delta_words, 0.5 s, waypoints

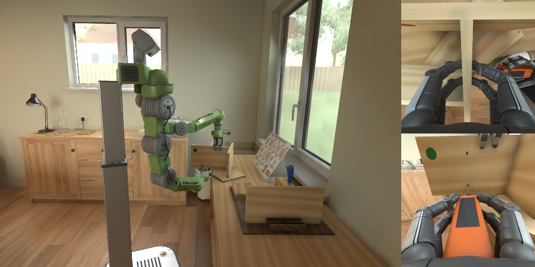R 42 579 1508, 23 5 97, 97 -1 -23, 29, tips 19 -22 144, 18 23 144, -18 26 146, -18 -25 146. L 135 455 1637, 3 100 3, -25 3 -97, 8, tips 18 10 144, 18 -13 146, -18 -12 145, -18 11 144. Base. Camera 1362, 0 20 98, 100 -1 0

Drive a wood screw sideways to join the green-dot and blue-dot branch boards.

R right 6 up 3 away 16 tipaway 0 close 15t499534482i500452471m500449468r500550468 L left 3 down 25 near 8 tipnear 2 cw 1 tipleft 1 close 8t500469479i500550460m500547463r500454465 B500500500
